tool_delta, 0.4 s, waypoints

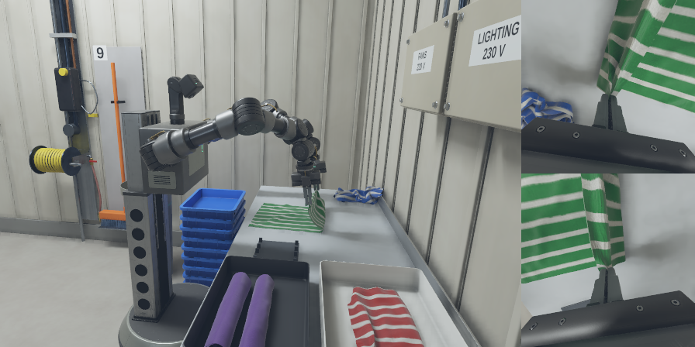R 197 436 1251, 15 99 -2, 98 -15 -14, 2. L 270 455 1501, 18 98 -3, -97 19 14, 3. Base. Camera 558, 0 25 97, 100 -1 0

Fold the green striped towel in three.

R499478521515499500498 L501509517490500500497 B500500500
